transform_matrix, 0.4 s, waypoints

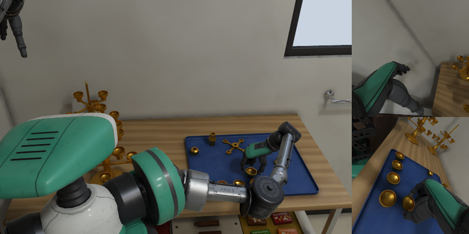R 149 -672 38, 0 0 -100, 71 70 0, 24, tips 15 19 124, 15 74 125, 7 44 74, -10 40 66, -21 39 59. L 478 -4 586, 11 3 -99, -95 -28 -12, 96, tips 15 12 123, 21 -106 124, 4 -106 125, -13 -107 122, -28 -104 102. Base. Camera -484 89 967, 68 -44 -58, -54 -84 1
right matrix: -0.701 0.713 -0.001 0.149 0.713 0.701 -0.004 -0.672 -0.002 -0.003 -1.000 0.038; gripper: 0.024; thumb: 0.015 0.019 0.124; index: 0.015 0.074 0.125; middle: 0.007 0.044 0.074; ring: -0.010 0.040 0.066; little: -0.021 0.039 0.059
left matrix: 0.285 -0.952 0.112 0.478 -0.959 -0.283 0.034 -0.004 -0.001 -0.117 -0.993 0.586; gripper: 0.096; thumb: 0.015 0.012 0.123; index: 0.021 -0.106 0.124; middle: 0.004 -0.106 0.125; ring: -0.013 -0.107 0.122; little: -0.028 -0.104 0.102
base: 0.000 0.000 0.000

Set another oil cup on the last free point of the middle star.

right matrix: -0.701 0.714 0.001 0.149 0.714 0.701 -0.005 -0.672 -0.004 -0.003 -1.000 0.036; gripper: 0.007; thumb: 0.016 0.039 0.120; index: 0.017 0.054 0.120; middle: 0.007 0.044 0.071; ring: -0.010 0.040 0.063; little: -0.021 0.039 0.056
left matrix: 0.285 -0.952 0.111 0.478 -0.959 -0.283 0.034 -0.004 -0.001 -0.116 -0.993 0.586
